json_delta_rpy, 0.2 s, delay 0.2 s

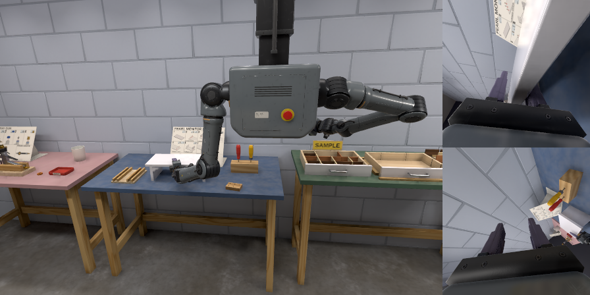R 480 -178 364, 77 61 -18, -47 35 -81, 50. L 438 616 119, 88 48 0, 0 0 -100, 38. Base. Camera -1058 20 748, 93 17 -32, 17 -98 -4

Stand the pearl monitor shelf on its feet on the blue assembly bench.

{"left": {"grip": 0.60}}
